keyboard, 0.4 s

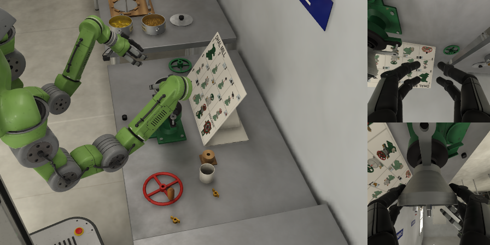R -49 1066 1233, -16 67 73, -98 0 -21, 85, tips 19 -53 147, 18 48 147, -18 58 147, -18 -62 147. L -170 1042 1417, 65 71 28, -39 0 92, 34, tips 18 25 146, 18 -25 146, -18 -25 147, -18 25 147. Base. Camera 1290, 1 71 70, 100 -1 0

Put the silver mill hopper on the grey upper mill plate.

R> f10 i1 x15
